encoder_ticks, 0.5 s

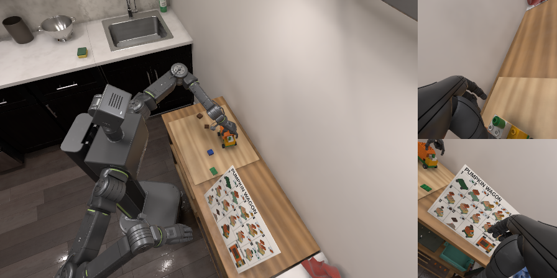R joints 124 99 -91 131 -78 81 -170, 360 -339 1152, 0 0 -100, 91 42 0, 81, tips 13 -10 103, 18 89 104, 3 90 105, -11 90 102, -24 88 86. L joints 104 63 -119 109 58 -43 56, 554 267 964, 4 -3 -100, -99 13 -5, 49, tips 13 3 103, 12 -79 104, 5 -37 62, -9 -34 55, -18 -33 50. Torso joints 739. Base. Camera 480 -497 2068, -4 55 -83, 99 10 2
3456,3179,1011,3535,1157,2968,112,81,13,-10,103,18,89,104,3,90,105,-11,90,102,-24,88,86,3226,2762,700,3288,2706,1555,2685,49,13,3,103,12,-79,104,5,-37,62,-9,-34,55,-18,-33,50,739,0,0,2048

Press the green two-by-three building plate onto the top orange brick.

3455,3178,1011,3534,1157,2968,112,81,13,-10,103,18,89,104,3,90,105,-11,90,102,-24,88,86,3131,2623,752,3392,2517,1276,3124,32,13,-8,93,13,-69,91,5,-37,62,-9,-34,55,-18,-33,49,739,0,0,2048
